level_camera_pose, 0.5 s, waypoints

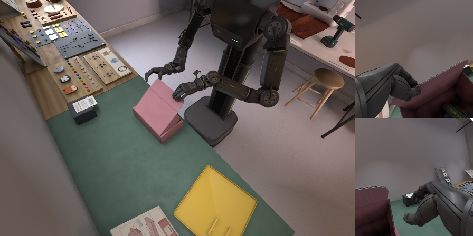R -123 699 719, -44 45 -78, -86 -46 21, 35, tips 13 16 104, 17 64 105, 4 63 105, -10 63 102, -23 66 92. L 9 647 574, -70 69 -18, 54 68 50, 0, tips 13 -32 104, 16 -42 105, 4 -44 105, -10 -46 101, -24 -42 92. Base. Camera 1629, 3 83 56, 100 -4 0
R469675430456545422414454521035t500500500i500500500m500500500r500500500l500500500 L502662394430569482554568550000t500500500i500500500m500500500r500500500l500500500 B500500500

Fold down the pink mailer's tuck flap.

R472675429472549418412452501035i501500500m500500501 L508677399417548470537586534000t503477490i500514494m500505497r500499500l502502499
